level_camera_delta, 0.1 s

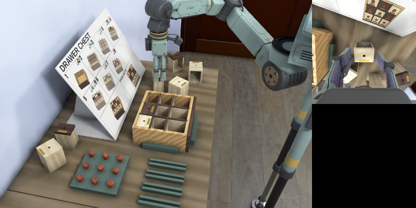R 10 637 935, 0 100 0, -10 0 99, 65. Base. Camera 720, 0 65 76, 100 0 0

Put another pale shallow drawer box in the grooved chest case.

R500502501500500500476 B500500500
